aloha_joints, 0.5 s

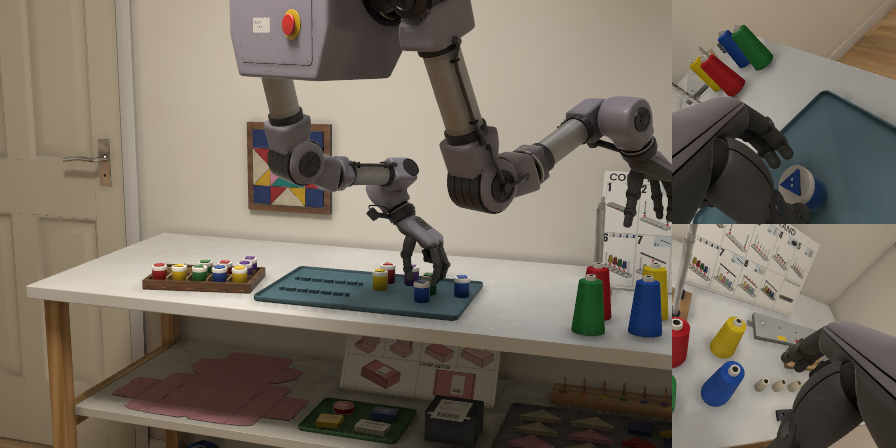R joints 18 -1 95 -1 -76 0, 576 -268 262, 0 0 -100, 100 0 0, 96, tips 15 -12 123, 26 105 124, 5 106 125, -16 106 122, -40 102 103. L joints 12 7 72 44 -74 -78, 464 230 61, 0 0 -100, -36 93 0, 44, tips 15 -17 125, 23 -76 125, 5 -76 125, -11 -40 66, -27 -38 59. Torso joints 738. Base. Camera -960 -1298 610, 60 78 -20, 79 -61 0
[0.213, 0.128, 1.255, 0.763, -1.293, -1.364, 0.46, 0.015, -0.017, 0.125, 0.023, -0.076, 0.125, 0.005, -0.076, 0.125, -0.011, -0.040, 0.066, -0.027, -0.038, 0.059, 0.315, -0.009, 1.662, -0.009, -1.332, -0.001, 1.00, 0.015, -0.012, 0.123, 0.026, 0.105, 0.124, 0.005, 0.106, 0.125, -0.016, 0.106, 0.122, -0.040, 0.102, 0.103, 0.738, 0.000, 0.000, 0.000]

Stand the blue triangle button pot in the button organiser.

[0.230, 0.124, 1.190, 0.769, -1.256, -1.400, 0.40, 0.015, -0.021, 0.125, 0.023, -0.073, 0.125, 0.005, -0.073, 0.125, -0.012, -0.040, 0.066, -0.027, -0.038, 0.059, 0.315, -0.009, 1.662, -0.009, -1.332, -0.001, 1.00, 0.015, -0.012, 0.123, 0.026, 0.105, 0.124, 0.005, 0.106, 0.125, -0.016, 0.106, 0.122, -0.040, 0.102, 0.103, 0.738, 0.000, 0.000, 0.000]
